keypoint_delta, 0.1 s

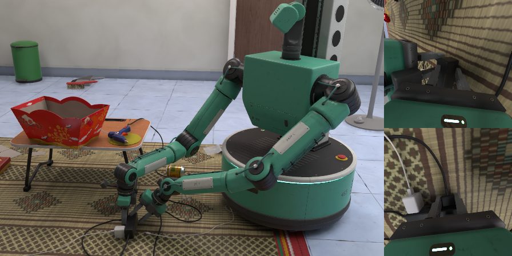R -266 936 1414, -6 100 0, 1 0 100, 33. L -215 924 1408, -70 71 5, 71 70 -4, 39. Camera 968, 0 35 94, 100 -1 0

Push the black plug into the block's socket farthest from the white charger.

R496503500499500513499500493 L501501500498497500504504499
